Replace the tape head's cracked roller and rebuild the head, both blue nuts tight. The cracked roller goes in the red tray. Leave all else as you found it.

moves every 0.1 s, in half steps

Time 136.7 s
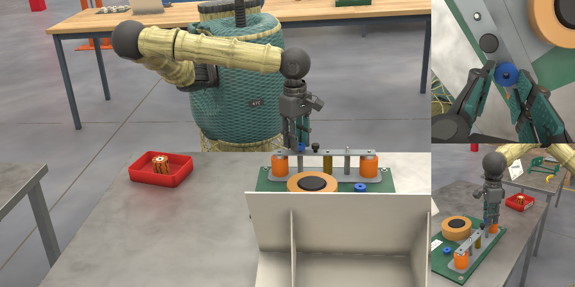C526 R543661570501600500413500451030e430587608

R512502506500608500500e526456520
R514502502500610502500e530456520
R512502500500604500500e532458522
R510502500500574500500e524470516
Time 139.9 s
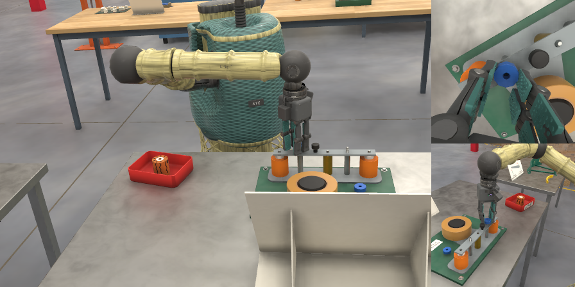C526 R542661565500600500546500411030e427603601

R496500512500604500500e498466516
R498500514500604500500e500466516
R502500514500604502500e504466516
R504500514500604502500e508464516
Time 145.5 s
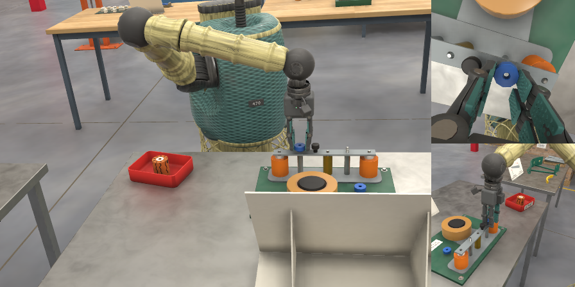C526 R546662570500600500404500527031e436579612

R502498500498530500510
R496498500500482500505
R492498502500444502500e484524486
R490502500500414502500e476538480
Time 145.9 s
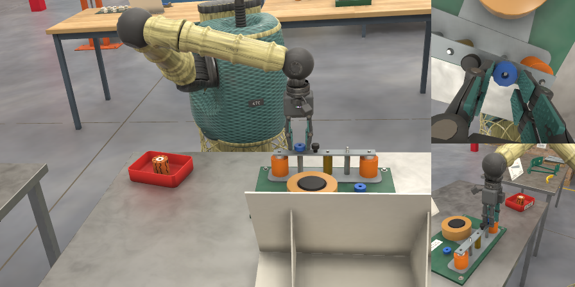C526 R545661570500600500400500506036e435579612

R490502498500398500500e474542480
R490500498500394500500e474544480
R490498496500394500500e478542480
R490500492502394500500e482540482
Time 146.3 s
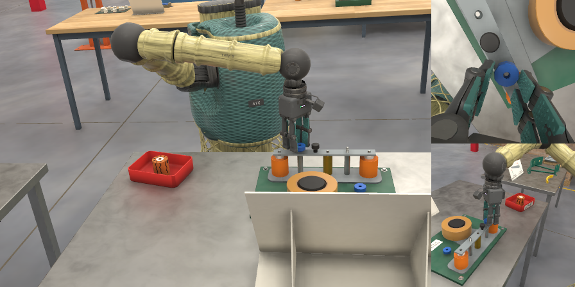C526 R543661570500600500425500433036e430589607

R492502490502396500500e486540482
R494500490500396500500e488540482
R498500490500396500500e494536484
R500500488500396500500e496536484
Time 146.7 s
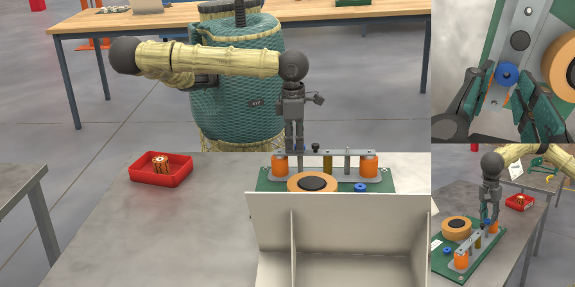C526 R541661567500600500494500400036e427597604

R502500488500396500500e500536484
R504502488500396500500e502534484
R508502490500396500500e506534484
R508498490500396500500e508528486
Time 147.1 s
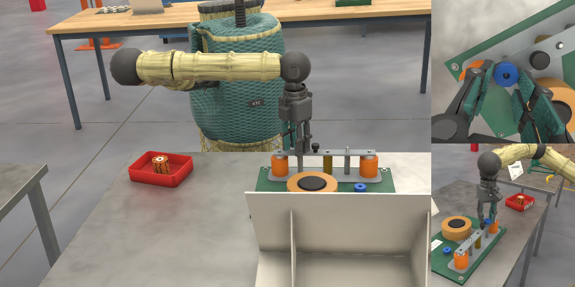C526 R542661564500600500565500424036e427604600

R510500494500396500500e508526488
R512500496500394500500e510526488
R512500496500402500500e510526488
R508500498500432500500e506516492
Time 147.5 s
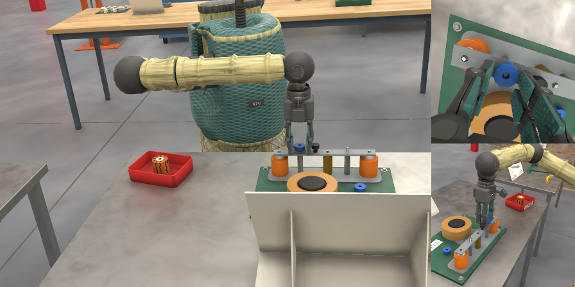C526 R544661563500600500599500488036e429610598

R504500500500472500487
R498500502500518500500
R494500502500556500500e494488506
R490500504500584500500
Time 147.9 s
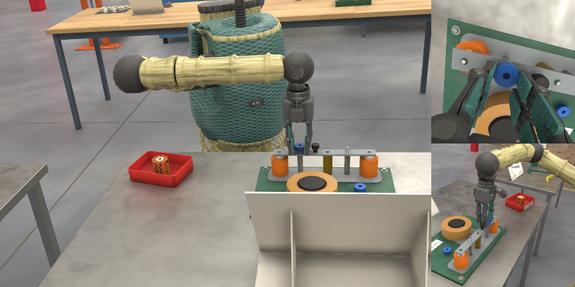C526 R544661563500600500594500467030e429609598

R490500506500598500500e490476512
R490500508500604500500e490476512
R492500510498606500490e492472514
R494500512498604502500e496468514
